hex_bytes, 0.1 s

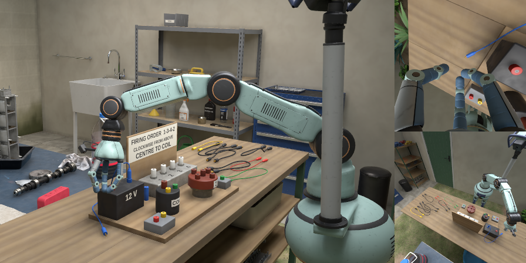R -269 496 1250, -7 96 -27, 61 26 75, 20, tips 0 -33 146, 9 5 147, -9 5 147. Base. Camera 1491, 1 24 97, 100 -3 0

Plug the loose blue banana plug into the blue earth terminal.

81D81E8CD775877907DC3800800800800800800800800800800800800
